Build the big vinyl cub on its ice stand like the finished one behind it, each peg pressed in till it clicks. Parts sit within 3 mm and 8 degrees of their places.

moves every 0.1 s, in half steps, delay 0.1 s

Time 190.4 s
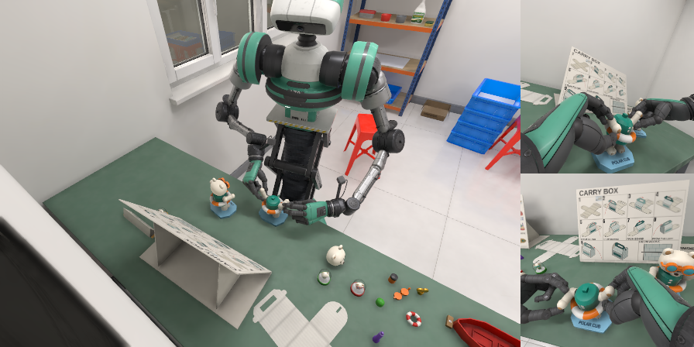C544 R496678410545577455430500429000t513542621i515563625m507545562r490543556l478542551e455655526 L518679398416531544554542573022t515473624i524435625m506436624r490460567l479461560e623652454

L487502514
Lt501499500
Rt510534478 Li500499501m502494504
Lt501498500m502493504
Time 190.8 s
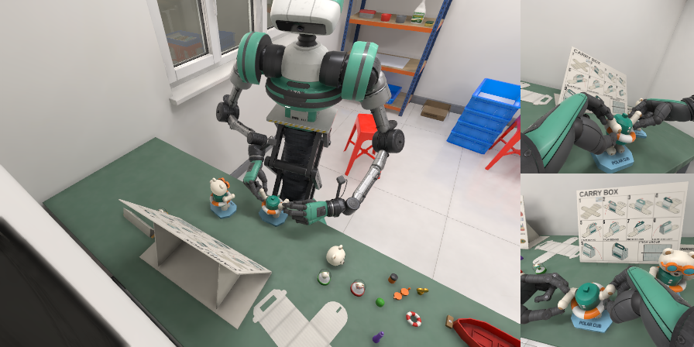C544 R496678409544577455429499429000t511545620i515566625m507545562r490543556l478542551e456655526 L518679398416531544554542573022t515473624i523435625m506437624r490460567l479461560e623652454

R516498496
R518498495496496502500 L487502514m502492504
R521498496495496503500 L485502514m502491504
R522498495493496504500 L484502517
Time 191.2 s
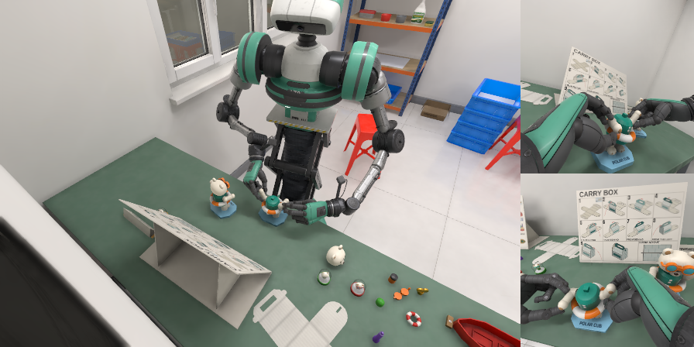C544 R496678409544577454429498429000t511546620i515566626m507545562r490543556l478542551e456655526 L518679398416531544554542573021t515472624i524435625m506437624r490460567l479461560e623652454

R524498494 L482504518i499498500
R524498494496496500500 L481504519m502490505
hold
R521498494 Lm501489505
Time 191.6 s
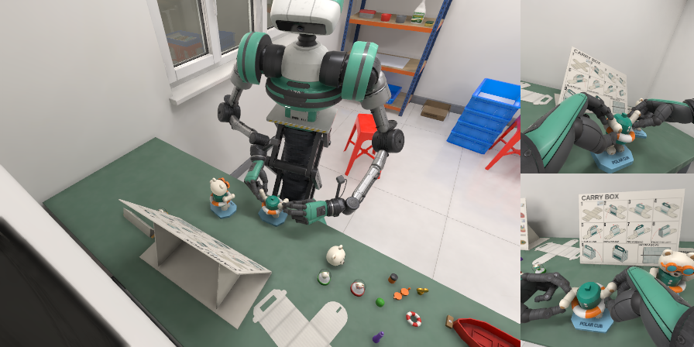C544 R497679409541578452429494430000t511549619i514569626m507545562r490543556l478542551e457655527 L518679398416531544553542573021t515472624i524435625m506437624r490460567l479461560e623652454

Lm501488506
hold
Li499498501m502487506
hold
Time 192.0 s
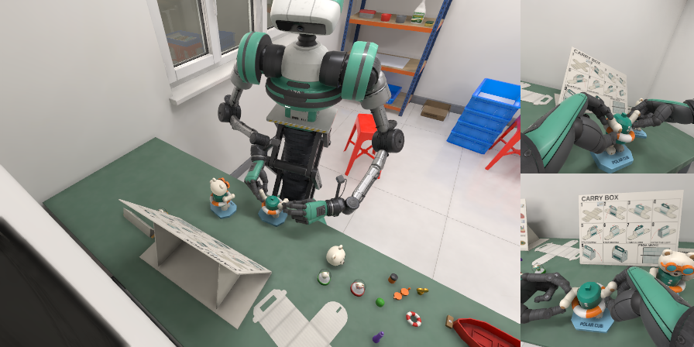C544 R497679409541577451429493430000t511549618i514570626m507545562r490543556l478542551e458656527 L518679399415531543553542573021t515472624i524434625m506437624r490460567l479461560e623652454

R520498494t506518489i507461485 L483504515t500502501i499496501m502484506
R514496497t501503499i501493499 L486504512t500503500m502483505
R511496499t500499500i500501500 L490502507i499496500m502482505
R504496500t501499500i500502500 L493500504
R498498501t502498500i500500499 L498498501m502484505
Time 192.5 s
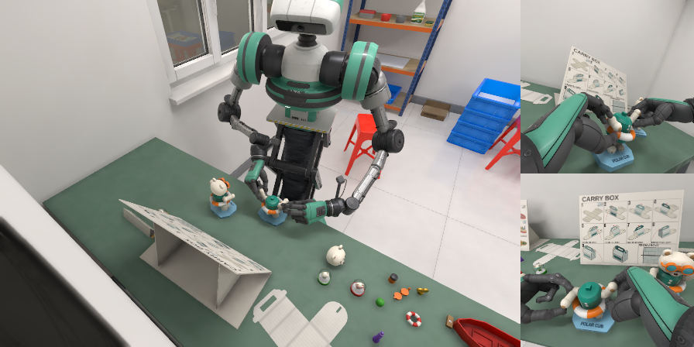C544 R497678410541577452429494429000t509548619i514573626m507545562r490543556l478542551e457655527 L518680399416531544554542573028t515474625i523428626m506433625r490460567l479461560e622652454

R494498501t502498500i500499499 L500496500i500505499
R494498501t503486503i501502499m500499503r500498502l500499502 L502496499i500506499m502492502
R496498500t505478505m500499508r500499504l500499503 L503496496i500506499m501496500
R496500500t504480505i502500500r500497504l501498506 L504498495i500505499m500500499
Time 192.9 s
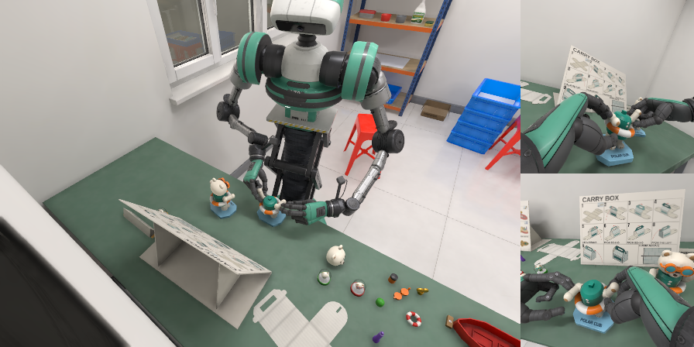C544 R496678410543577452430494429001t510544619i514576626m507545563r490543556l478542551e456655528 L518680399416531545555542572034t515474624i523429626m507422629r490460567l479461560e622652454

R492500502i501499500m499500508r500499506l500499504 L506500495i500501500m498510497
R488500508t501496501i500497500m499500505r500499503l500500503 L509500491m498511496
R481500516i500496500r500500502l500500502 L518498482m499509497
R474500524i500495500r500500502 L527498475e510490484
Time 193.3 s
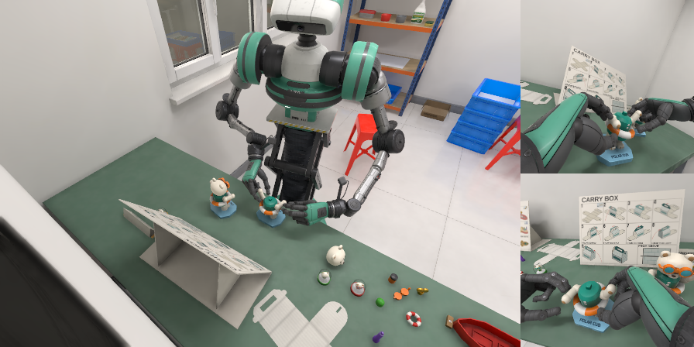C544 R495678410543577452431494428020t514524624i515575625m506544573r490540562l478540557e455654528 L519680398417531546555542572029t515475624i523433625m506428627r490460567l479461560e622652453

R465500533i500495500m500500501e466472535 L535500468
R465500536i500497500r500500502l501500501e465468538 L535502467
R468500530r500500502e470472533 L532500470
R480500522e482480523 L521500480
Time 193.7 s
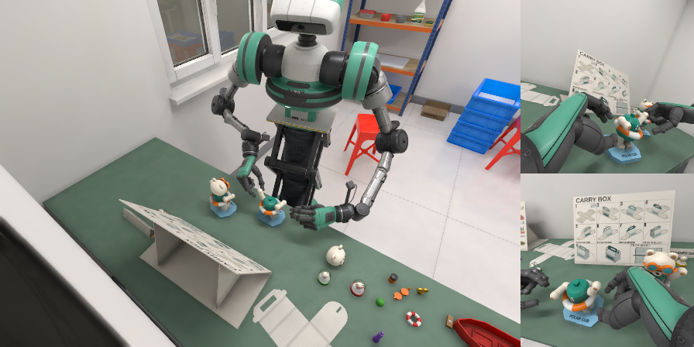C544 R489678416543577452431494428018t515524624i515570625m506543574r490540564l478540558e449649535 L526680392417531546555542572028t515475624i523433625m506432625r490460567l479461560e624650450

R489500510l500499501 L511500490
R497498504
hold
R500500500
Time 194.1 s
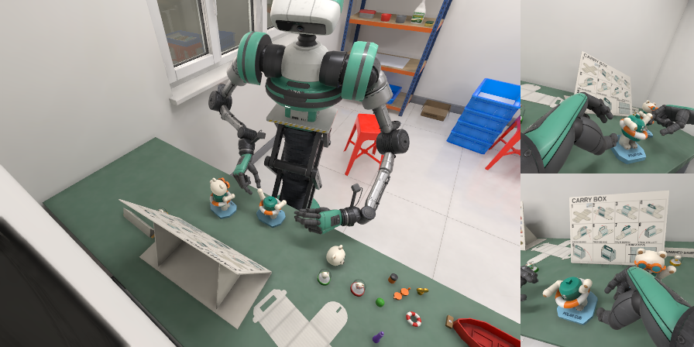C544 R486678419543577452431494428018t515524624i515570625m506543574r490540566l478539559e447646538 L528680389417531546555542572028t515475624i523433625m506432625r490460567l479461560e624649449

hold
R497490499 L502494499
R495478498 L504488498
R496458502500498504500 L506476495
R501442506501496511500 L508466494
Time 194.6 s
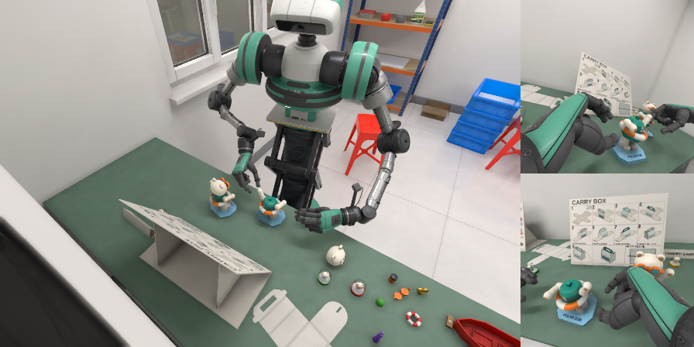C544 R485675419543577452431494428018t515524624i515570625m506543574r490540566l478539559e446646538 L529678389417531546555542572028t515475624i523433625m506432625r490460567l479461560e625649449

R505430497502490521500 L507466492
R508432480502484530500 L506476495
R496436466501476542500e467490427 L503488496
R477442460501470551500
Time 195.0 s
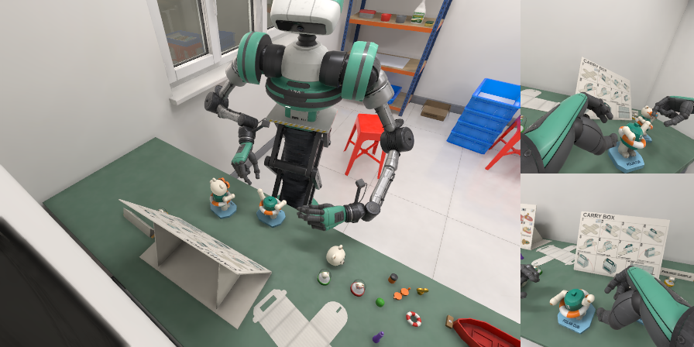C544 R486662417533583456439484423018t515524624i515570625m506543574r490540566l478539559e443645532 L530673387417531546555542572028t515475624i523433625m506432625r490460567l479461560e627647448

R460444453502468557500 L500498500
R456446444502468557500
R455452426502472548500
R454462411501478538500 L500500500
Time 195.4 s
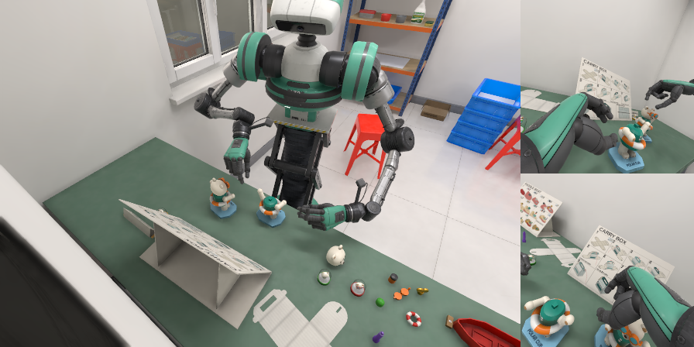C544 R477651407508592462467467412018t515524624i515570625m506543574r490540566l478539559e435640517 L530672387417531546555542572028t515475624i523433625m506432625r490460567l479461560e628647448

R451472399500484527500
R451478395501490520500
R460486413500494513500
R473492439499496507500e501484459
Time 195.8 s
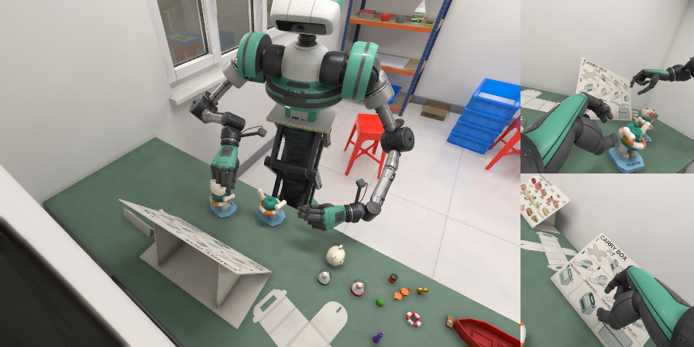C544 R467646388495593464482464409018t515524624i515570625m506543574r490540566l478539559e434636501 L530672387417531546555542572028t515475624i523433625m506432625r490460567l479461560e628647448

R485496470497498504500e497490481
Re499496494
hold
hold
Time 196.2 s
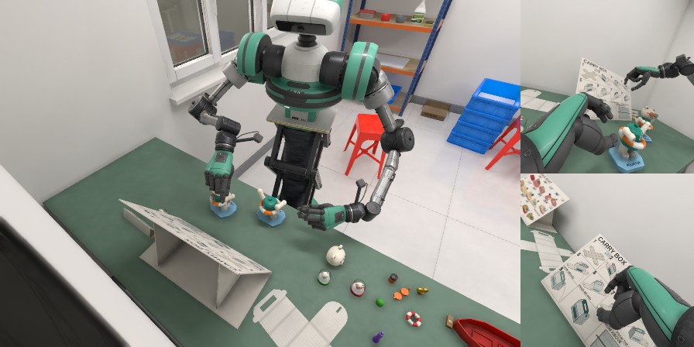C544 R465645382493593463484463409018t515524624i515570625m506543574r490540566l478539559e434634495 L530672387417531546555542572028t515475624i523433625m506432625r490460567l479461560e628647448

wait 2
R500500500
B501507508
B503520523
B506536541
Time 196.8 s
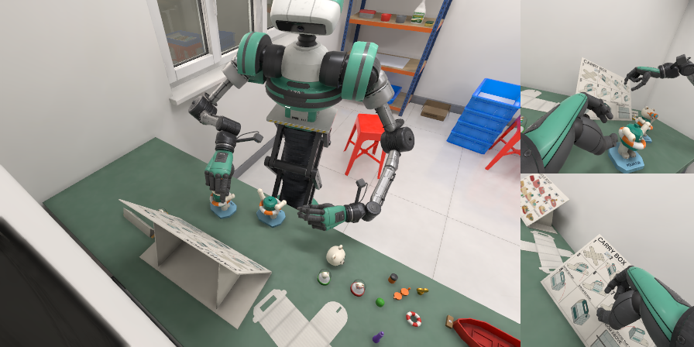C544 R465645381494593463485462409018t515524624i515570625m506543574r490540566l478539559e434634494 L531672387416531545555542572028t515475624i523433625m506432625r490460567l479461560e628647448

B507546552
B508550556
L507502497500500500500 B507546552
B505535539
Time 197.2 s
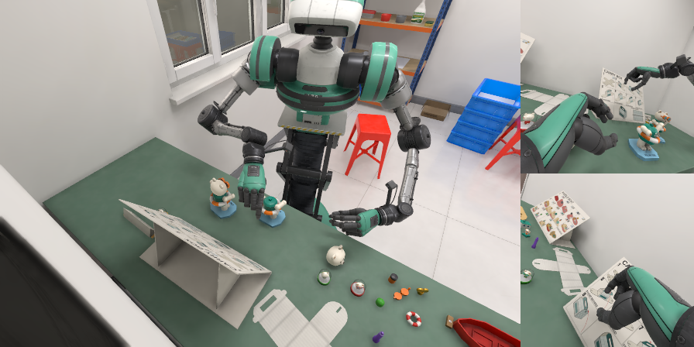C544 R496645363498593463497463407018t515524624i515570625m506543574r490540566l478539559e450634472 L560673377411531534545542579028t515475624i523433625m506432625r490460567l479461560e648647451

B502517521
L488494508
hold
hold
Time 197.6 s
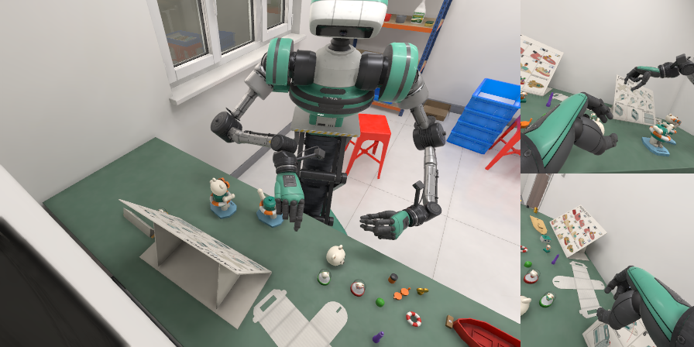C544 R515645355500593463504463407018t515524624i515570625m506543574r490540566l478539559e460634460 L578673374409531527539542582028t515475624i523433625m506432625r490460567l479461560e660647454

hold
hold
hold
hold
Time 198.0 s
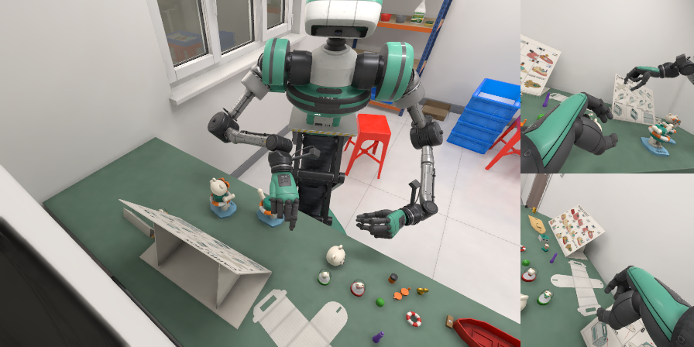C544 R513645356501593462503462407018t515524624i515570625m506543574r490540566l478539559e460634460 L576672374409531527539542582028t515475624i523433625m506432625r490460567l479461560e659647454

hold
hold
hold
Li500498500
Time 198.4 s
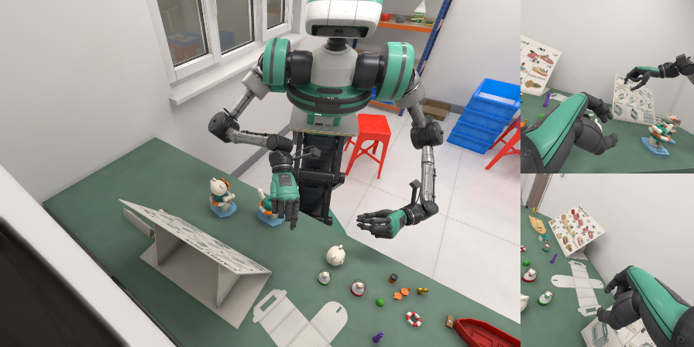C544 R513645356501593462503462407018t515524624i515570625m506543574r490540566l478539559e460634460 L576672375409532527539542582028t515475624i523433625m506432625r490460567l479461560e659647454

Lt500506501i500491502m499507495
Lt500519502i497477502m499521480
Lt500531500i494469500m499524463
Lt500531498i493472497m499515462
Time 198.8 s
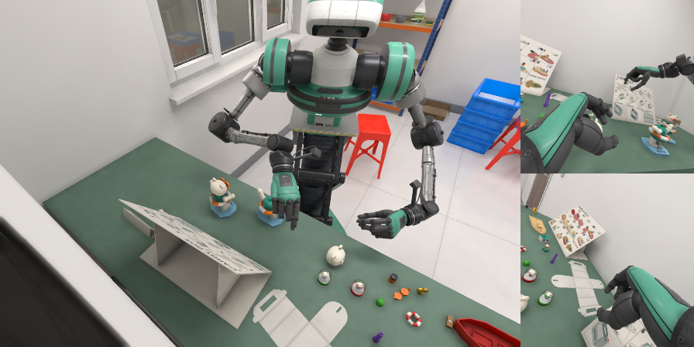C544 R513645356501593462503462407018t515524624i515570625m506543574r490540566l478539559e460634460 L576672374409531527539542582034t515481626i523423627m506441618r490460567l479461560e659647454

Li497483496m500504472
Li498494498m501501488
Lt500503499i498497499m501501494
Lm501500496
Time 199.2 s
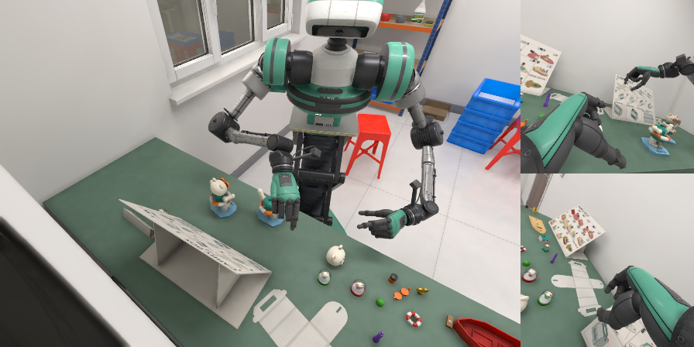C544 R513645356501593462503462407018t515524624i515570625m506543574r490540566l478539559e460634460 L576672374409531527539542582070t515511623i517397625m505456578r490460567l479461560e659647454

hold
hold
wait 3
L504498491496502493500t500490501i500505501
L509496479489502484500t500485501i500510501
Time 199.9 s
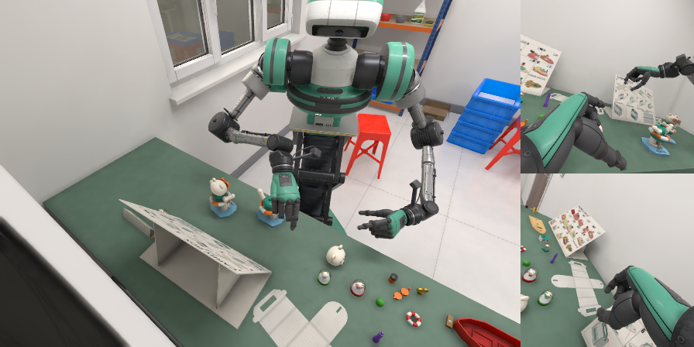C544 R513645356501593462503462407018t515524624i515570625m506543574r490540566l478539559e460634460 L576672374409532527539542582071t515512623i515395624m506456574r490460567l479461560e659647454

L518494460481506468500t500485501i500512501
L522494444473508455500t500487500i500509499
L525492433467510449500t500487500i500510499
L527492431464510445500t500486500i500512500
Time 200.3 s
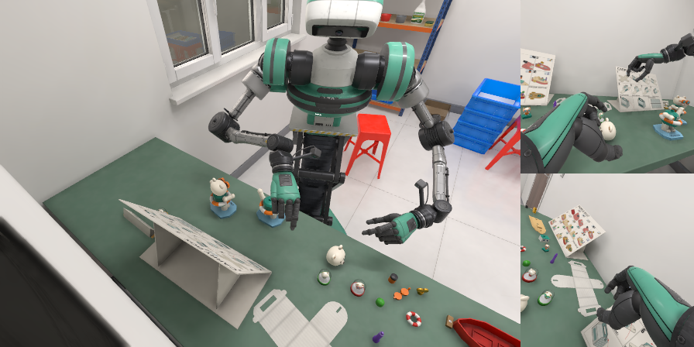C544 R513645356501593462503462407018t515524624i515570625m506543574r490540566l478539559e460634460 L580672366421556525553542574046t515494624i515410625m506456574r490460567l479461560e662642447

L527492432464510443500t500487500i500513500
L527492432464510443500t500490500i500513500
L525492433464510443500t500492500i500512500
L525494433464510445500t500492500i500511500
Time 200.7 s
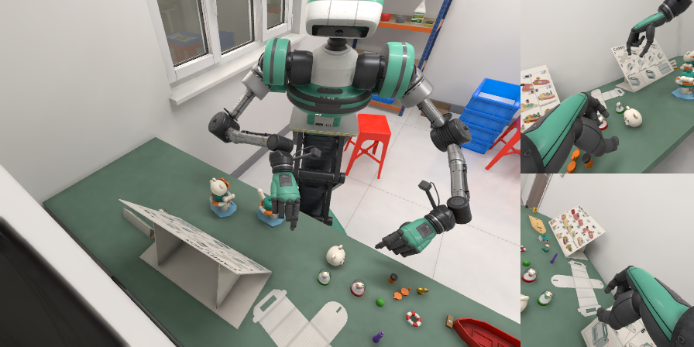C544 R513645356501593462503462407018t515524624i515570625m506543574r490540566l478539559e460634460 L587673351450585513573534559023t515479624i515425625m506456574r490460567l479461560e664633434

L525496433464508445500t501490498i501511498m500500499r500500498l500500499e491462451
L523498434464508443500t500501500i499501500m499500500r500500499
L523500434464510443500t500499500i500502500m500500501
L521506440467510449500t501482494i502518494m500500498r500499499l500500499
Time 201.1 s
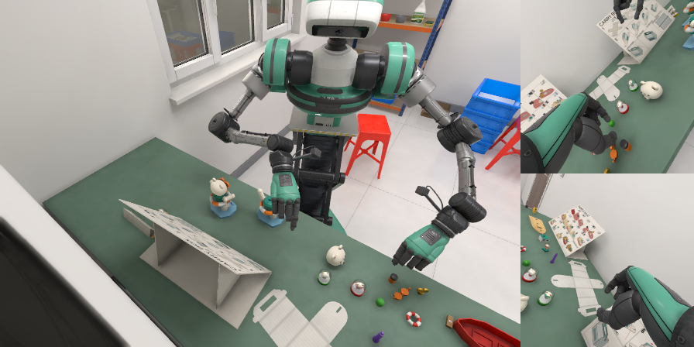C544 R513645356501593462503462407018t515524624i515570625m506543574r490540566l478539559e460634460 L593673337486599492587516547012t515472624i515434625m506456574r490460565l478461559e662626424

L517522454474506459500t500500501i500501500m501500500r500500501l500500501
L510538468482504472500t501490498i501509498m500500499r499500500l501500500
L506542484t499510503i498489504m500500501r500500501l501500501
L503532495i499493502
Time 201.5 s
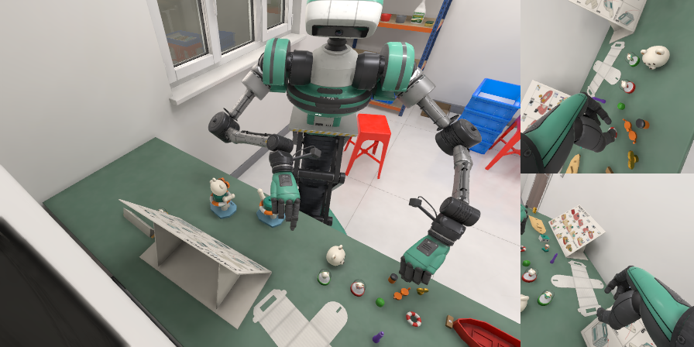C544 R513645356501593462503462407018t515524624i515570625m506543574r490540566l478539559e460634460 L597678328510597477591500542000t516465623i516443623m507456573r490460566l479461559e657624419

L501518502m500500501
L501508502
hold
hold
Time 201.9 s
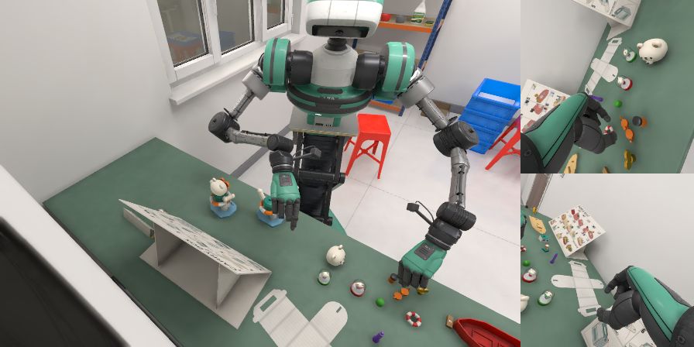C544 R513645356501593462503462407018t515524624i515570625m506543574r490540566l478539559e460634460 L597681327511597476591500542012t515472624i515435626m506456574r490460566l479461560e656626419

L498500501
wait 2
L500506500
L499516498499502498500
L499534496
L496546495500504500500
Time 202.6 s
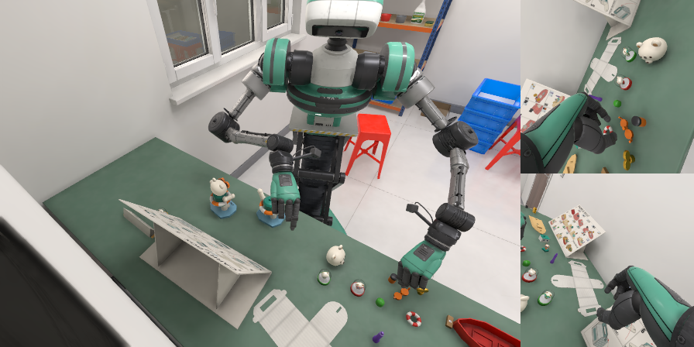C544 R513645356501593462503462407018t515524624i515570625m506543574r490540566l478539559e460634460 L597683327511596476591500541012t515472624i515435626m506456574r490460566l479461560e655626419

L498552494
L500548494
L503536495
L501522498
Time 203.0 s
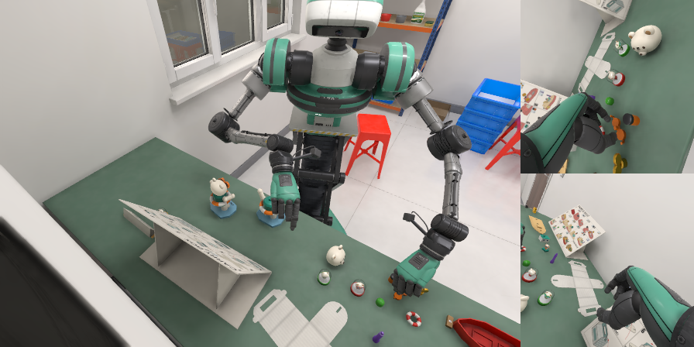C544 R513645356501593462503462407018t515524624i515570625m506543574r490540566l478539559e460634460 L597692326510597476592500540012t515472624i515435626m506456574r490460566l479461560e651630418

L501510498
L500504500
Li500499500
Lt501500500
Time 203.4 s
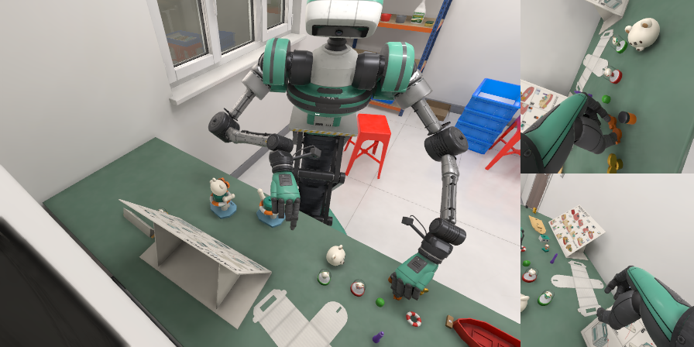C544 R513645356501593462503462407018t515524624i515570625m506543574r490540566l478539559e460634460 L597695326510596476592500540012t514472624i515435626m506456574r490460566l479461560e650630418

hold
L500506500502500499500
L502508499
L502510499
L500500500
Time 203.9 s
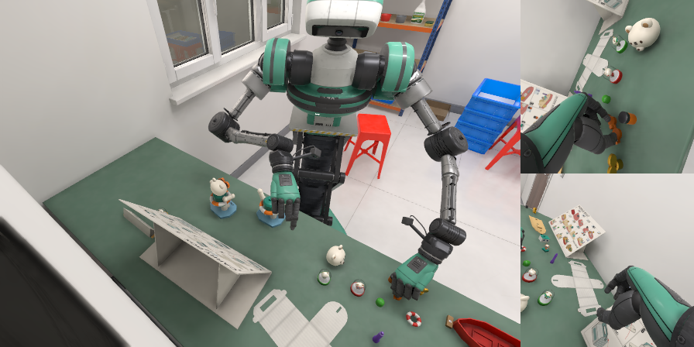C544 R513645356501593462503462407018t515524624i515570625m506543574r490540566l478539559e460634460 L597695325510597476592500540012t514473624i515435625m506456574r490460566l479461560e649630418

L502500499i499498500
Lt502500500
Lt501500500
Li500501500
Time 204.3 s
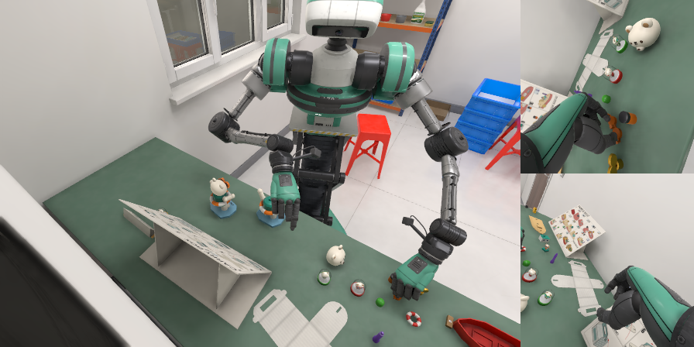C544 R513645356501593462503462407018t515524624i515570625m506543574r490540566l478539559e460634460 L597695325511597477592500540012t515472624i515434625m507456574r490460566l479461560e650630418

Li500501500
Lt500499500i500502500
Lt500496500i501505500
hold
Lt500495500i501505500
Lt500496500i501505500
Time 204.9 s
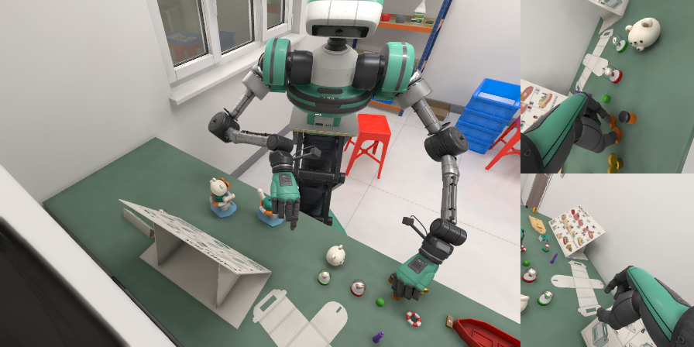C544 R513645356501593462503462407018t515524624i515570625m506543574r490540566l478539559e460634460 L597695325511597477592500540008t515470624i515437626m507456574r490460566l479461560e650630418

Lt499496500i500505500
Lt499496500i500506500
Lt500496500i501506500
L502502501t500499500i501507500
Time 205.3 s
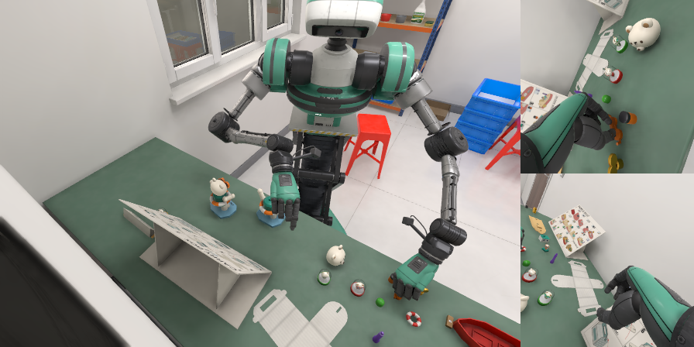C544 R513645356501593462503462407018t515524624i515570625m506543574r490540566l478539559e460634460 L597695325510597476592500540001t515465624i516442626m506456574r490460566l479461560e650630418

Lt501498499i501504499
Lt501491497i501509496m500500498r500500499l500500499
L500502500t502484494i502513494m500500497r500500497l500500497
Lt502482493i503515493m500500497
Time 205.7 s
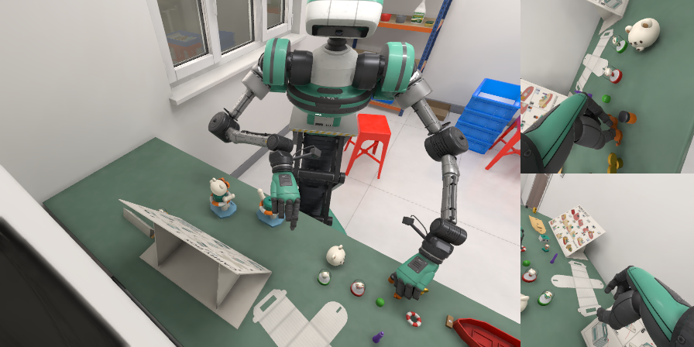C544 R513645356501593462503462407018t515524624i515570625m506543574r490540566l478539559e460634460 L597695326510597476592500540000t515464624i516446626m506456574r490460566l479461560e650630418

Lt502483494m500500497r500500497
Lm500500497r500500497l501500498
Lt503489497i501511496m500500497l501499498
Lt502496499i499505498m500500497r500500497l500500498
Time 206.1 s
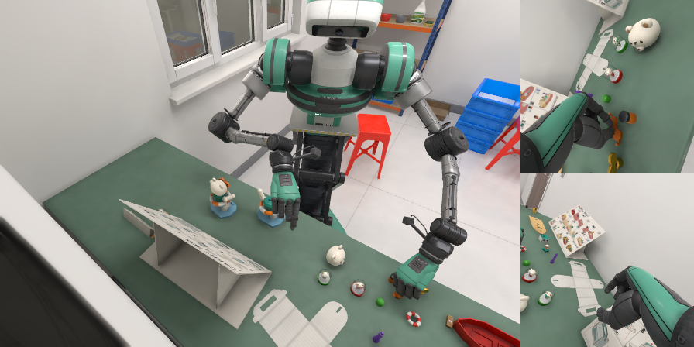C544 R513645356501593462503462407018t515524624i515570625m506543574r490540566l478539559e460634460 L597695326511597476592500540000t514461623i518447625m506456570r490460562l479460557e650630418

hold
L500502500r499499499l500500499
L500498500m500500501r499499500
L500492500i501505498r500499501
L500486500l500500501
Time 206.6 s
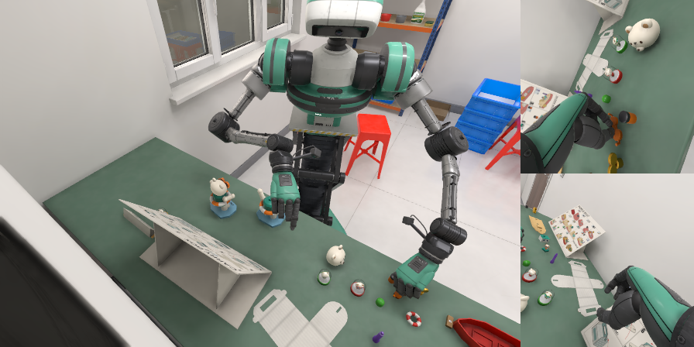C544 R513645356501593462503462407018t515524624i515570625m506543574r490540566l478539559e460634460 L597695326511597477592500540000t514462624i516447625m507456567r490459560l479460554e650630418

L500480500
L500472500i500504499
L500466500t501495499i501505499
L500468500t500500501i500499501m500500506r500501506l500501505
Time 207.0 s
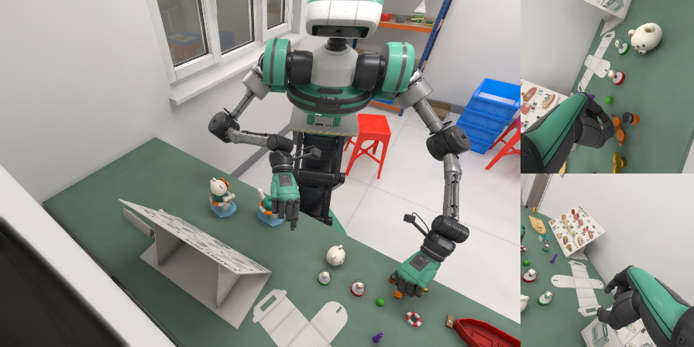C544 R513645356501593462503462407018t515524624i515570625m506543574r490540566l478539559e460634460 L597691326511597477592500540000t515460623i517449624m507456568r490459561l478460555e651629418

L500480500t500498501i500500501
Lt500497501
Lt500499500
Lt501495498i501506498r500500499l501500499
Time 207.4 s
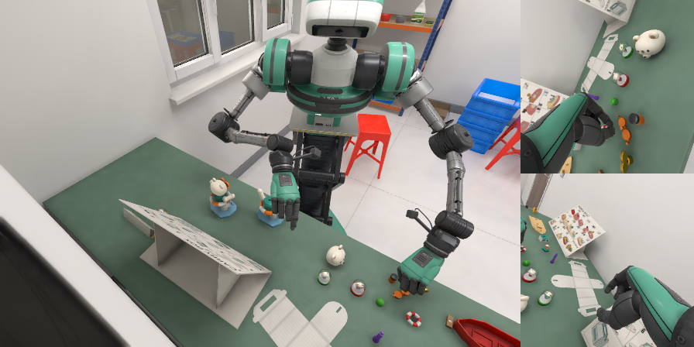C544 R513645356501593462503462407018t515524624i515570625m506543574r490540566l478539559e460634460 L597687326511597477592500540000t515460625i517447626m507456574r490460566l478461560e652628418

L500498500503492503500t500498499i500502499r500500499
L502498499506484509500t500504500i499495500
L504496499511470518500t500508500i498490500l500500501
L508496498515458523500t500508500i499491500r500500501l500500501
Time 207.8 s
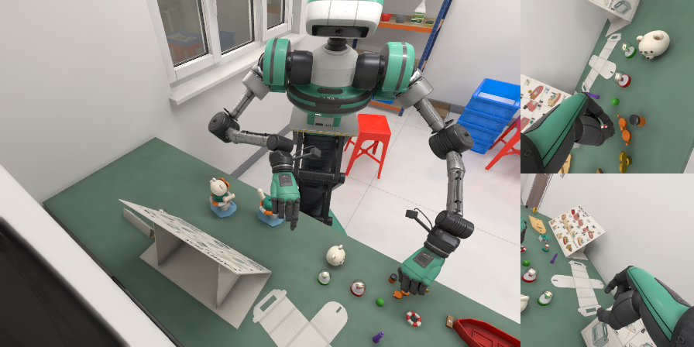C544 R513645356501593462503462407018t515524624i515570625m506543574r490540566l478539559e460634460 L597687326509597479590501544000t515461624i516447626m507456574r490460565l479461559e653628418

L508496498516450529500
L510494497517448531500
L510496499517448533500
L508496498518448535500
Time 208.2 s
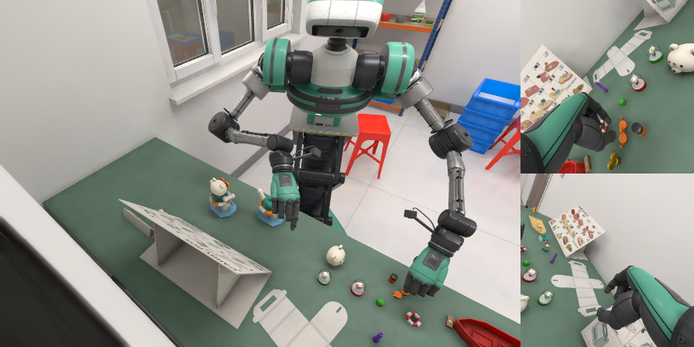C544 R513645356501593462503462407018t515524624i515570625m506543574r490540566l478539559e460634460 L599686326496599491570509571006t515468624i516439625m507456574r490460566l479461560e654629421

L508502500518448535500
L508504500520446534500
L510506499519446532500
L509508502519448532500
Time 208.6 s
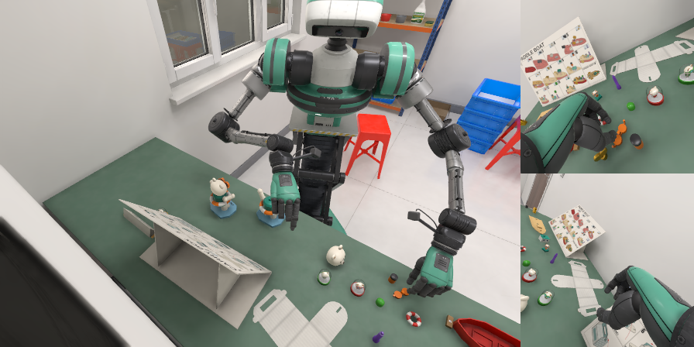C544 R513645356501593462503462407018t515524624i515570625m506543574r490540566l478539559e460634460 L599686326475597498537512592006t515468624i515439625m507456574r490460566l479461560e656632424

L509508502517450531500
L507508502516452529500
L504506501513462524500
L502504501511474516500
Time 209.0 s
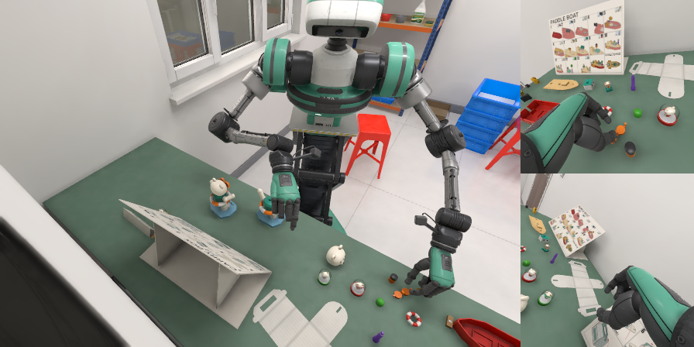C544 R513645356501593462503462407018t515524624i515570625m506543574r490540566l478539559e460634460 L601687326456590497501504600006t515468624i515438625m507456574r490460566l479461560e657635428

hold
hold
L500500500500500500500
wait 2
L499510502
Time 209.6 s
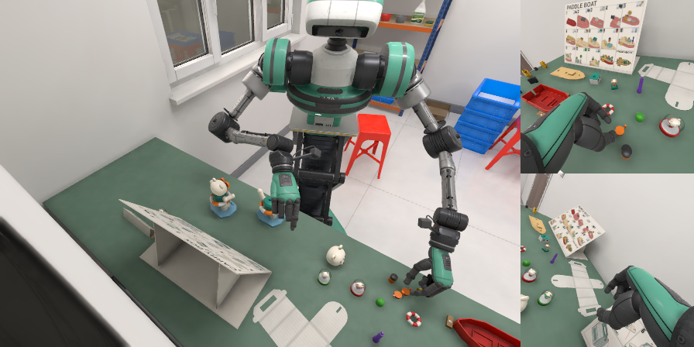C544 R513645356501593462503462407018t515524624i515570625m506543574r490540566l478539559e460634460 L601688326450587495489499599006t515468624i515438625m507456574r490460566l479461560e656637430

L497522503
L496528501
L496522499
L496518499
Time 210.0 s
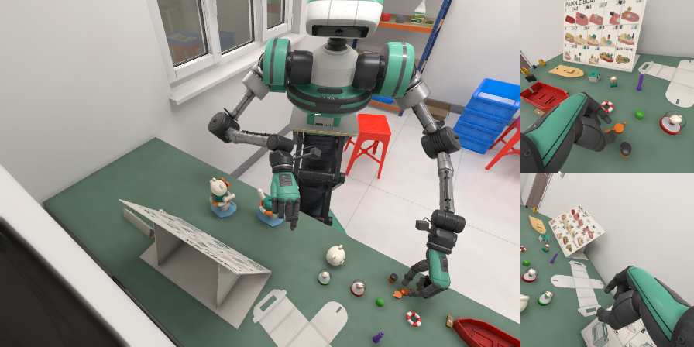C544 R513645356501593462503462407018t515524624i515570625m506543574r490540566l478539559e460634460 L600691326450587495489499599006t515468624i515438625m507456574r490460566l479461560e655638430

L496514499
L496512499
L498510501
L498508501
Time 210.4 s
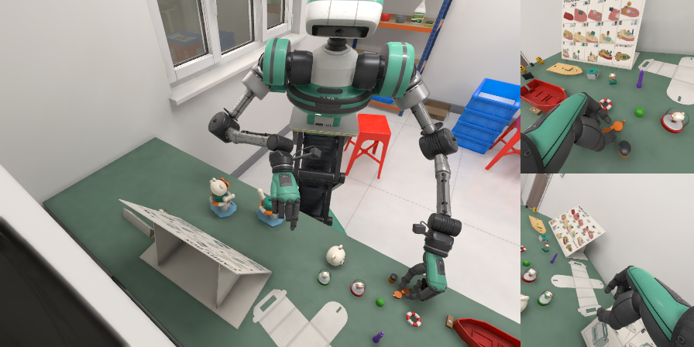C544 R513645356501593462503462407018t515524624i515570625m506543574r490540566l478539559e460634460 L600695326450587495489499599006t515468624i515438625m507456574r490460566l479461560e653639430

L498506501
hold
hold
hold
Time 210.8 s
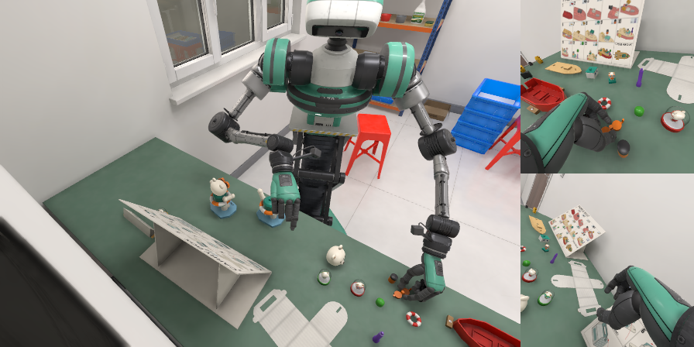C544 R513645356501593462503462407018t515524624i515570625m506543574r490540566l478539559e460634460 L599696326450587495489499599006t515468624i515438625m507456574r490460566l479461560e653640430

L498500501501500489500
L496498501502500479500
L496498499501500475500e492494486
L496500499502498477500
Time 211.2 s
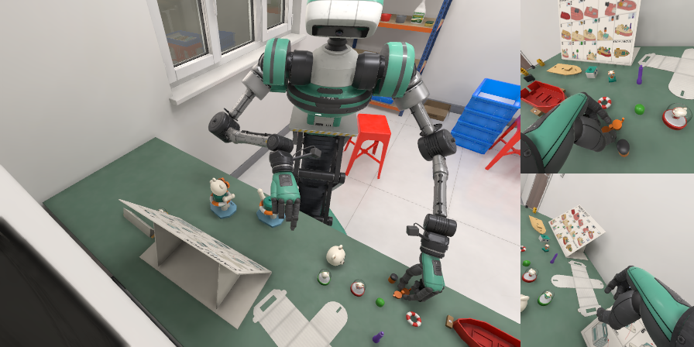C544 R513645356501593462503462407018t515524624i515570625m506543574r490540566l478539559e460634460 L599696326458591496489499599006t515468624i515438625m507456574r490460566l479461560e652639429

L496502499502498483500
L494502502502500491500
L498502501501500496500
hold
